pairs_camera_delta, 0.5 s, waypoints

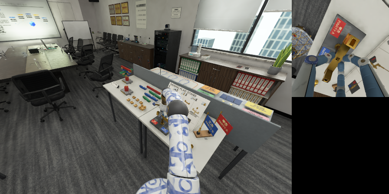R 153 167 958, 0 81 58, 73 -40 56, 19, tips 0 -23 146, 10 9 145, -13 10 145. Base. Camera 799, 0 -82 -58

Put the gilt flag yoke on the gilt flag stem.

position x=+0 y=-21 z=-16 grip=+7 thumb thumb_x=+0 thumb_y=-4 thumb_z=+0 index index_x=+4 index_y=+2 index_z=+0 middle middle_x=-4 middle_y=+3 middle_z=+0 | base forward=+0 left=+0 turn_left=+0.0
